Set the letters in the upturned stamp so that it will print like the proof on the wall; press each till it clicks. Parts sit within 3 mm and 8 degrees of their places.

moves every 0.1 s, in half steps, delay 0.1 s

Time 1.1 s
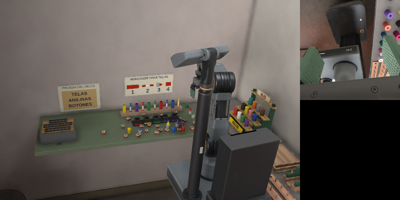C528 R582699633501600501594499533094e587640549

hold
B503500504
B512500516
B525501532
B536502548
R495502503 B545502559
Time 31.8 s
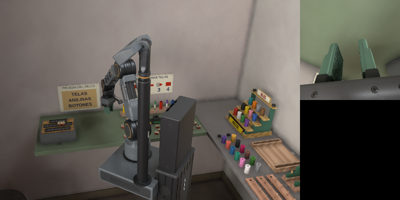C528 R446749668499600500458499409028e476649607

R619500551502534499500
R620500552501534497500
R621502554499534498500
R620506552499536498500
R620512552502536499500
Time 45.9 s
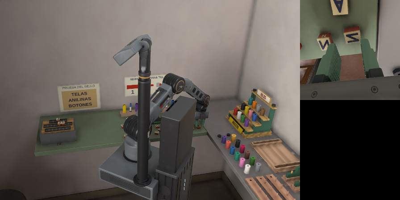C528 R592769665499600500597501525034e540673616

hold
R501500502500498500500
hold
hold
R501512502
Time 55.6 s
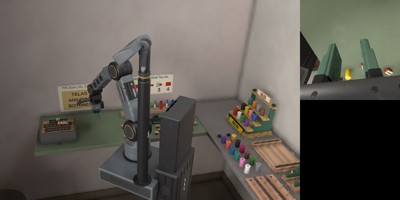C528 R429749650500600500478500597033e471647599

R631500526
R631500526
R629500527501502497500
R629500527
R629500527500502500500
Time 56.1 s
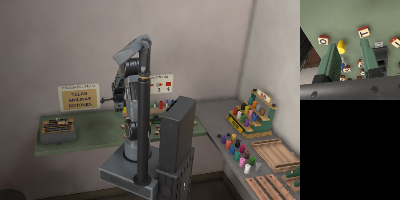C528 R463749656499600500480500598033e484644597

R632500528500502500500
R632500528
R630500529501502497500
R630500529
R632504528
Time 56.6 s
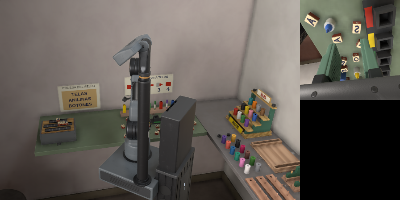C528 R500749663499600500482500598033e496645600

R632510528500502500500
R632518528
R632524528501502497500
R630528529501502497500
R632532528502504499500
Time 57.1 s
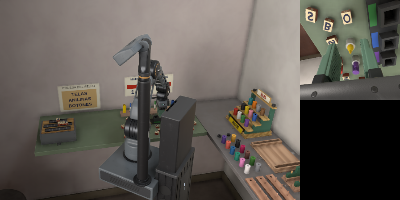C528 R531753669499600500483500599033e507650608

R632536528
R632538528
R629538527499502498500
R622536526
R609534524
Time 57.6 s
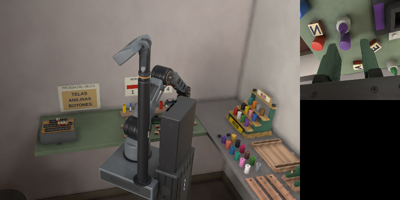C528 R565761676499600500485500599033e526664619

R580530517
R552526512502502499500
R527518508
R511512503
hold
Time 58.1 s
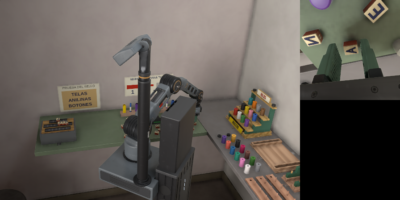C528 R584769679499600500487500599033e536677623

R500502500
hold
hold
R500510500500498500500
R499522498
R499528498
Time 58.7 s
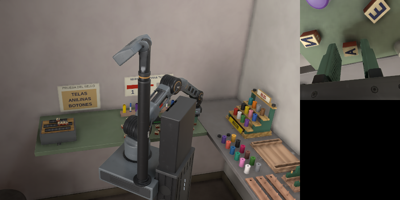C528 R584771679500600500486500599033e537678623

R499524498500500500467
R500516500
R500510500
hold
hold
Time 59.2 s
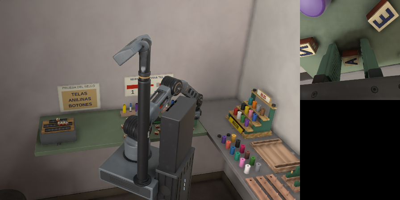C528 R584775679500600500486500599029e538681624

hold
hold
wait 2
R498492501
R496484500
R482472496500508500500
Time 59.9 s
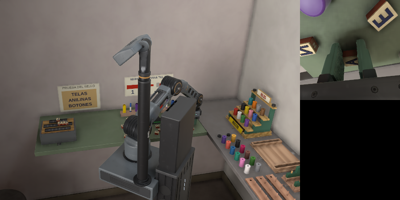C528 R584774679500600500486500599023e538680624

R466462492500516500500
R437450489499528498500
R409446484499540498500
R388442479498550501500
R379442475499554503500
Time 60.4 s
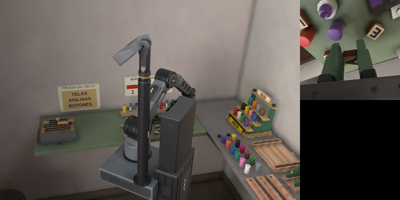C528 R568763676501600500510500600023e529668620

R375446475498556501500
R372454475498556501500
R372466475498558501500
R372476475498558501500
R372488475498558501500
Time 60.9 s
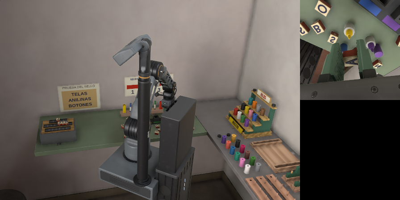C528 R536751670501600500557500582023e510651610

R373496476500556500500
R371500477500556500500
R370500476498558501500
R372500475499558503500
R373500476501558502500
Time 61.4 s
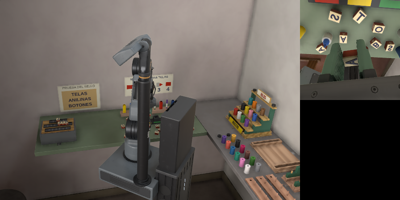C528 R502750664501600500590499543023e497645601

R373500476500556500500
R372500475498556501500
R373500476498558501500
R373500476500558500500
R371500477500556500500
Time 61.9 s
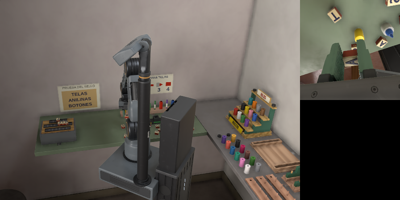C528 R469750658501600500600499493023e487644597

R371500477501556502500
R370502476499558503500
R372500475499558503500
R373500476500558500500
R371500477500556500500
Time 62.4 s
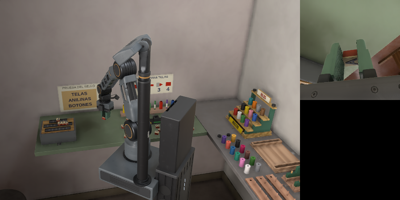C528 R436750651500600500584500445023e475646598

R368502477500556500500
R368502477501558502500
R373502476501556502500
R378500478498554501500
R396500482498546501500
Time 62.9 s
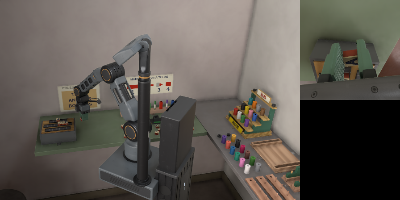C528 R403750645500600500547500412023e459653601

R419502485500536500500
R450502491501522502500
R472502495501512502500
hold
hold
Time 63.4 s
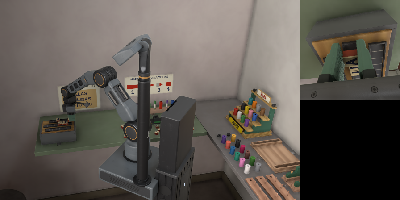C528 R388750642500600500524500403023e449659601

hold
R501506502
R501512502
R500516500
R497516499
R497518499
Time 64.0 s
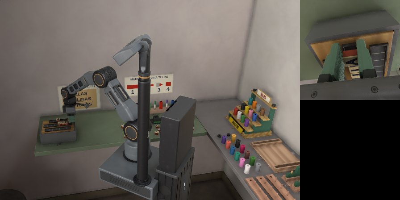C528 R388752643500600500524500403023e449660602

R497518499
R500522500
R500524500
R500530500
R500538500
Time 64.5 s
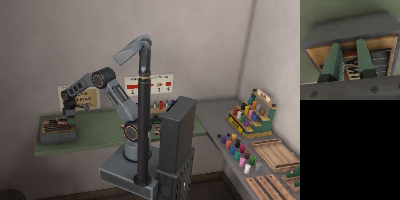C528 R388756642500600501525501403023e447662603

R500540500
R500538500
R500518500
R500500500
R500494500
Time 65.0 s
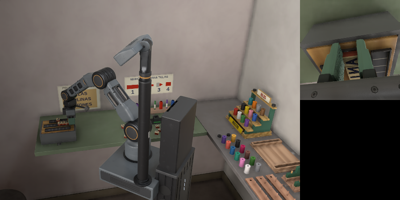C528 R388756642500600501525501403023e447661602

hold
hold
hold
R500500500498500501510
R500504500
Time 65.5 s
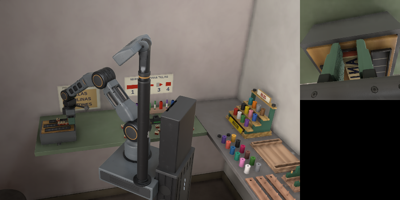C528 R388756642501600500525500403023e447661602

hold
hold
hold
hold
hold
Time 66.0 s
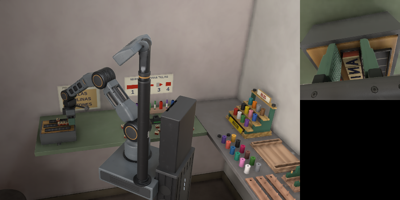C528 R388756642500600500525500403033e447662603

hold
R500490500
R501478502
R505468504500502500500
R513468507500506500500
R534478516500514500500
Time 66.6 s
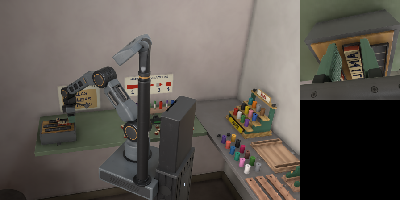C528 R388751643500600500523500403033e449660602

R557490528500522500500
R581498544500530500500
R601500554500538500500
R612500557502542499500
R614500558502542499500
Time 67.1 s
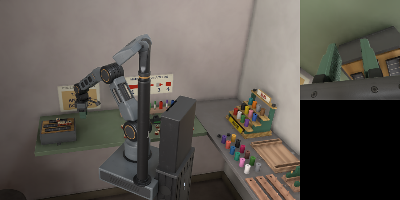C528 R408749653499600500498500400033e458655604

R615502560500544500500
R615504560499544498500
R613510561499544498500
R613518561501544497500
R615524560502544499500
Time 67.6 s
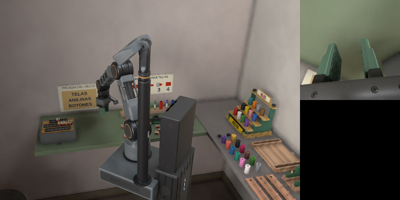C528 R438751668499600499459499409033e471651608

R615530560502544499500
R615532560500542500500
R615536560499542498500
R613536561501544497500
R613538561501544497500
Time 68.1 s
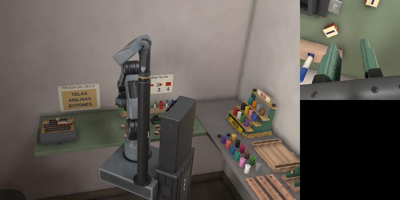C528 R468759683500600499428499431033e481655618

R613536561502542499500
R608534559500540500500
R592530550500536500500
R571526538502528499500
R545518523501518497500
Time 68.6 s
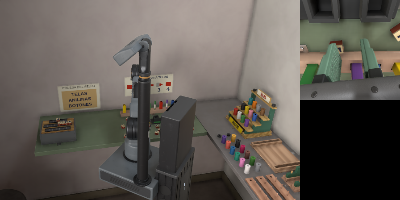C528 R495767697499600499408499461033e493665630

R523512513
R506506506500502500500
R501502502
hold
hold
R500510500
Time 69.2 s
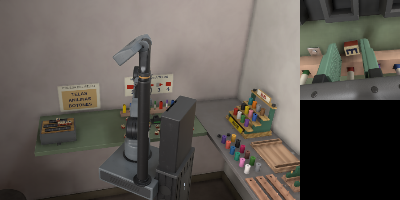C528 R500769700500600500406499466033e496668633

R499520498
R499526498
R500524500500500500467
R500518500
R500510500
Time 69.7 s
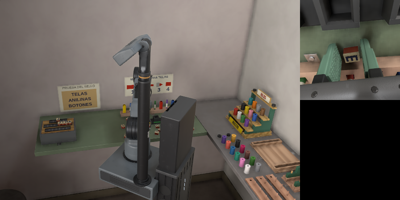C528 R500774700500600500406500466033e496671635

hold
hold
hold
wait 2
R498490501
R495474498500498500500
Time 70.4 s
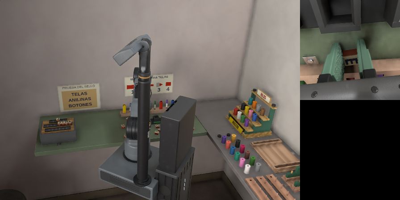C528 R500775700500600500406499466023e496671635

R483450494502494499500
R467434486500488500500
R439424476500480500500
R411422467500472500500
R392430457500464500500
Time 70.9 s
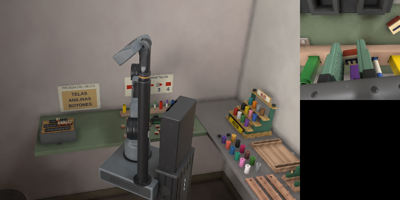C528 R490760696500600501410500456023e493663628

R381444454498460501500
R377466451498458501500
R374486450498458501500
R374496450498458501500
R375500452498458501500
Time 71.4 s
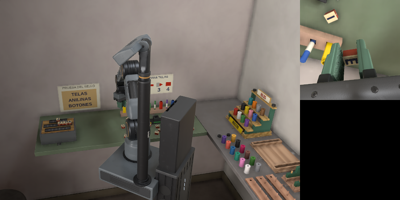C528 R459750684500600500432500427023e481654617

R375502452500458500500
R377502451501460502500
R375502452499458503500
R375502452498458501500
R375502452500458500500
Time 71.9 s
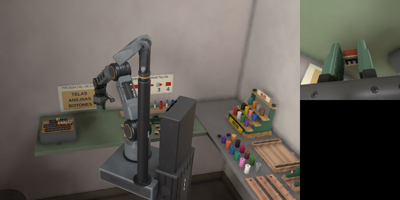C528 R426750671500600500464500407023e468655612

R375500452501460502500
R376500454499460503500
R376502454498458501500
R378502453498458501500
R384500455501462502500
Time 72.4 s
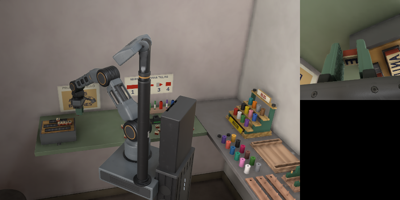C528 R394750659501600500501500400023e452662609

R402500463501468502500
R422502470500474500500
R454502482498484501500
R477500492499492503500
hold
